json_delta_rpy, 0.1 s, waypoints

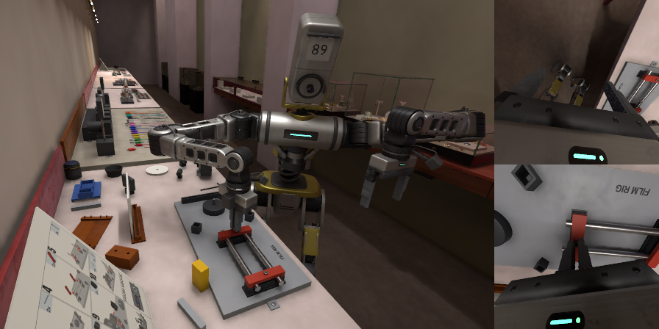R 379 -182 892, 0 0 -100, 63 78 0, 7. L 381 199 1031, 0 0 -100, 50 -87 0, 110. Base. Camera 1021 -115 1354, -92 -7 -38, -10 99 7

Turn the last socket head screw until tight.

{"right": {"position": {"x": 1.0, "y": -0.4, "z": 0.7}, "rotation": {"roll": 0.0, "pitch": 0.1, "yaw": -17.2}, "grip": 0.00}, "left": {"position": {"x": -0.4, "y": 0.4, "z": 0.0}, "rotation": {"roll": 0.1, "pitch": 0.1, "yaw": 0.5}}}
